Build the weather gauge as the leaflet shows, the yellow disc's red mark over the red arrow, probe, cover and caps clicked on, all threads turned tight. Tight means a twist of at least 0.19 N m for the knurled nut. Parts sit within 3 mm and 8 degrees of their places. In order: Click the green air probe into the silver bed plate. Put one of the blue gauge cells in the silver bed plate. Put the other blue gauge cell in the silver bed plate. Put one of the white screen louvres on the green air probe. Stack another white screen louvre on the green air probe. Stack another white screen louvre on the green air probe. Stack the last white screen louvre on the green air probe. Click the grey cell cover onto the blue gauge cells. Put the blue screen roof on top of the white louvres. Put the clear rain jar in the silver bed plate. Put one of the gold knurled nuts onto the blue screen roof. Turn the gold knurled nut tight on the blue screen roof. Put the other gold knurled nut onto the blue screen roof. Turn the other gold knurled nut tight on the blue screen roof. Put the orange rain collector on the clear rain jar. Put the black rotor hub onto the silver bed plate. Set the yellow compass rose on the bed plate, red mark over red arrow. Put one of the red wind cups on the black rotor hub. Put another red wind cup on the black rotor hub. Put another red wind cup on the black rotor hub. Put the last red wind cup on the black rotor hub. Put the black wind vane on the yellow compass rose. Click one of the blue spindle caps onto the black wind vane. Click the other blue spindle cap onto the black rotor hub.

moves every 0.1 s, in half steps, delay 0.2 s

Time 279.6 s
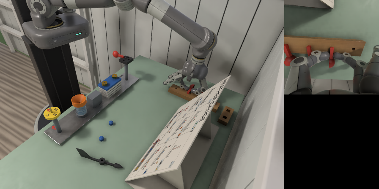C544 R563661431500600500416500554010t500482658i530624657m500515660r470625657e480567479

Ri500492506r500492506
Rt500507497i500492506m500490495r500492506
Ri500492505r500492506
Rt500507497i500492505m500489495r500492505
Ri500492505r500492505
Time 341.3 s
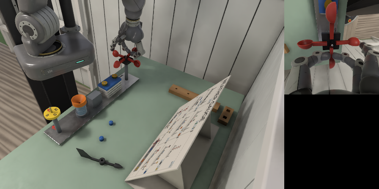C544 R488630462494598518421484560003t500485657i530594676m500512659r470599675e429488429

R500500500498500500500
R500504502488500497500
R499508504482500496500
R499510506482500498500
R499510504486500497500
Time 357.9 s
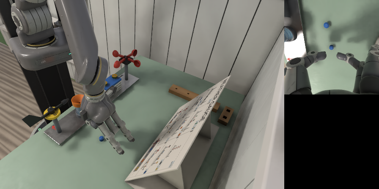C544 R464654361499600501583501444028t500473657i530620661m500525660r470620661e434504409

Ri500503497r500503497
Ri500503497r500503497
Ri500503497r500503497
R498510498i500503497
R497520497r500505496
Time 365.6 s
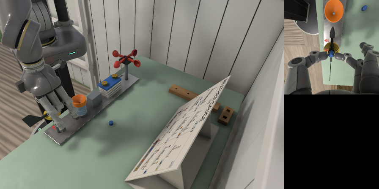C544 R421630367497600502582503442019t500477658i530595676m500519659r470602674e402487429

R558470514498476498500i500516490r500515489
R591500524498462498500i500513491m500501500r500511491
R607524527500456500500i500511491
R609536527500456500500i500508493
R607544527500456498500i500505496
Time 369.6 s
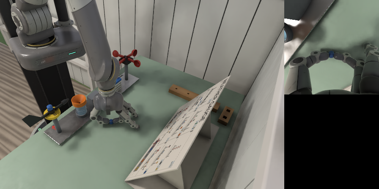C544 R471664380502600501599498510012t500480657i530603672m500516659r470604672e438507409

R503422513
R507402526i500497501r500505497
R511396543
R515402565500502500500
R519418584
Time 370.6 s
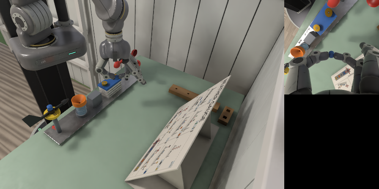C544 R477625410501600500600499509012t500480657i530595676m500516659r470606672e411488438

R518476618
R515480620
R513490611
R512508597502502498500
R508524569
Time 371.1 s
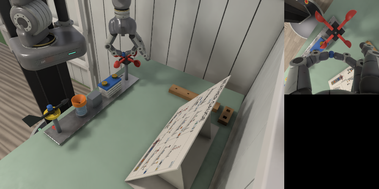C544 R481618444501600499600499509012t500480657i530595676m500516659r470606672e405486445

R503536533
R500534510
hold
R500502500
hold
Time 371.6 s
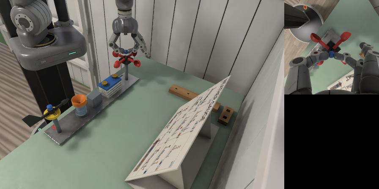C544 R483625456501600500600499508012t500480657i530595676m500516659r470606672e411487447

hold
R501504496498498500500
R501506496
R501508496498500502500
R499510494
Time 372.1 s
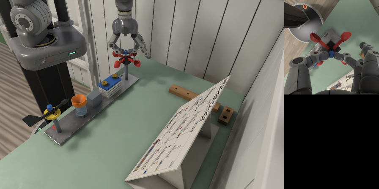C544 R483625456502600500600498508012t500480657i530595676m500516659r470606672e411487447

R501510496
R500506500
hold
hold
R500500500
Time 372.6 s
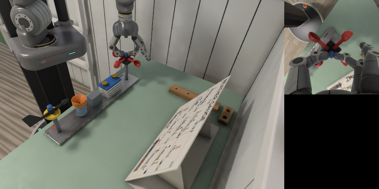C544 R483628455501600499600499508012t500480657i530595676m500516659r470606672e414488447

hold
R500502500
R500506500
R500508500
R500510500
R500512500
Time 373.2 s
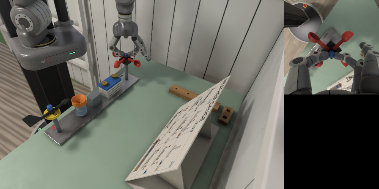C544 R483628455501600499600499508012t500480657i530595676m500516659r470606672e414488447

hold
hold
R500500500
R500492500
hold
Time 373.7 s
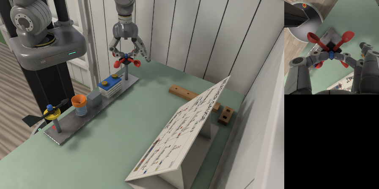C544 R483629455501600499600499508011t500480656i530595676m500515658r470606672e415488447

R500496500
Rt500509496m500488494
hold
Rt500507497m500490496
R500496500t500502499m500496499r500501500
R500496498t500499500m500500499
Rt500497499m500502499
Rt500496499m500503499r500500501
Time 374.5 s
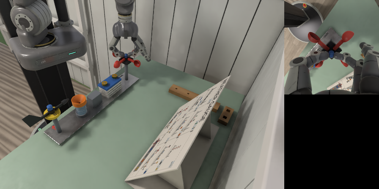C544 R483629455501600499600499508013t500480658i530595676m500516660r470606672e415488447

R500496500t500496499m500504499r500498502
R500490500t500495500i500514493m500506500r500509494
R500468500i500517491
R502444500i500517490m500504501r500516488
R510422500t500499501i500516489
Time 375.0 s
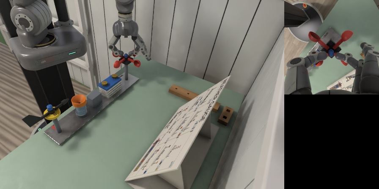C544 R483626455501600499600499508023t500475657i530601673m500522659r470609670e414488447

R520410502i500514490r500509492
R534418505i500511492
R542436505r500504497
R538454504i500502498r500505496
R528468502r500504496
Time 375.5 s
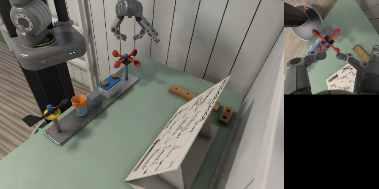C544 R489605455502600499600498508028t500473658i530624658m500524660r470621661e403485448

R514484501i500503497
R506496501r500501499
Rr500504497
hold
Rr500502498
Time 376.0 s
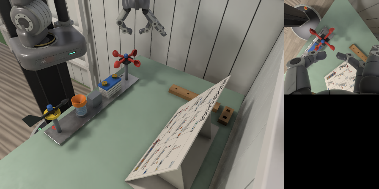C544 R494599456501600499600499508028t500473658i530622659m500524660r470622659e405486447

hold
hold
hold
hold
hold
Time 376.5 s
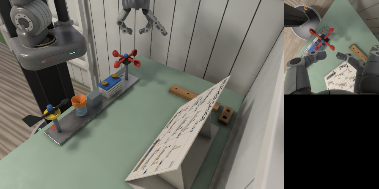C544 R494599456501600499600499508028t500473658i530622659m500524660r470625656e405486447

hold
hold
hold
hold
hold
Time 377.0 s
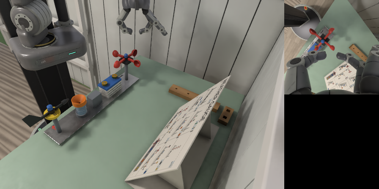C544 R494599456501600499600499508028t500473658i530622659m500524660r470625657e405486447

done
